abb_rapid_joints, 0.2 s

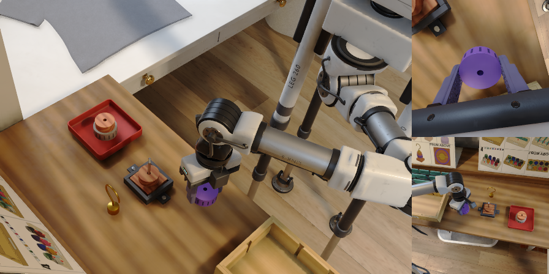R joints -51 105 80 122 72 90 -140, 626 -89 913, 1 0 -100, -92 39 0, 54. Torso joints 545. Base. Camera 1128 185 1784, -55 -32 -77, -62 78 12
MoveAbsJ [-50.5,104.9,80.1,122.1,72.5,90.3,-140.1], vmax, fine, tool0;
g_MoveTo 54.0;
Set_torso [544.5];
Set_base [0.0,0.0,0.0];

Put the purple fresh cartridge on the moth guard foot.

MoveAbsJ [-48.2,108.6,75.7,117.8,67.1,93.5,-139.7], vmax, fine, tool0;
g_MoveTo 44.0;
Set_base [-0.1,0.1,0.0];
